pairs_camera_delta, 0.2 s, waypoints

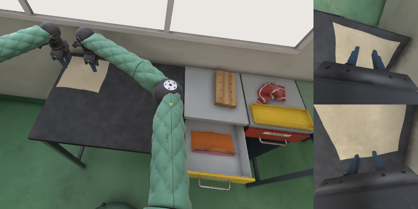R -353 -218 1009, -7 51 86, 8 -85 51, 38. L -523 -240 1009, -8 51 85, 8 -85 52, 38. Base. Camera 1709, 7 -51 -86

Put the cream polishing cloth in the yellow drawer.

R: position x=+2 y=+14 z=+26 rotation rx=+0.1 ry=+0.0 rz=+0.0 | L: position x=+3 y=+12 z=+27 rotation rx=+0.4 ry=+0.3 rz=+0.5 | base forward=+0 left=+0 turn_left=+0.0
